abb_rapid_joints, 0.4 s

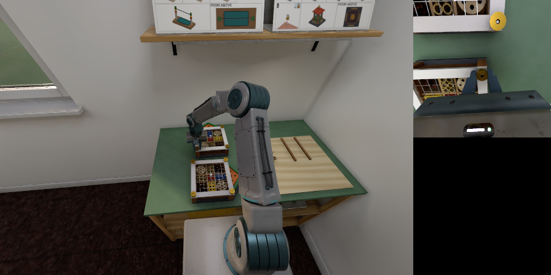R joints 4 47 30 97 -31 45 37, 575 160 97, 0 0 -100, -7 100 0, 23. Torso joints 560. Base. Camera 3 144 773, 69 -5 -72, -7 -100 0
MoveAbsJ [3.5,46.6,29.5,97.2,-30.8,44.6,36.8], vmax, fine, tool0;
g_MoveTo 23.2;
Set_torso [559.8];
Set_base [0.0,0.0,0.0];

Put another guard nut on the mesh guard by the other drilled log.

MoveAbsJ [-5.3,44.2,16.7,97.1,-17.6,41.6,75.8], vmax, fine, tool0;
g_MoveTo 13.2;
